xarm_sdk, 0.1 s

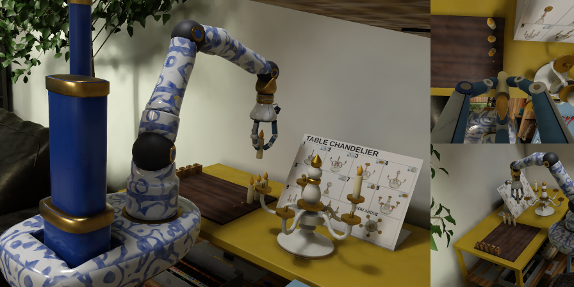R 521 -26 241, 1 0 -100, -46 -89 0, 16, tips 0 -16 146, 15 8 146, -13 8 146. Base. Camera -631 -772 582, 75 62 -25, 65 -76 7
arm.set_servo_cartesian([520.8, -25.9, 241.5, -179.9, -0.3, -27.6])
arm.set_gripper_position(98)
arm.move_thumb(0.0, -16.4, 145.9)
arm.move_index(14.7, 8.2, 146.2)
arm.move_middle(-13.2, 7.7, 146.0)
base.move(0.0, 0.0, 0.0)

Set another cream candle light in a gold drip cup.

arm.set_servo_cartesian([540.0, -72.0, 256.2, -180.0, 0.0, -33.8])
arm.set_gripper_position(9)
arm.move_thumb(0.0, -5.4, 140.6)
arm.move_index(-1.1, -0.6, 137.2)
arm.move_middle(2.5, -1.1, 136.7)
base.move(-0.2, 0.2, 0.0)
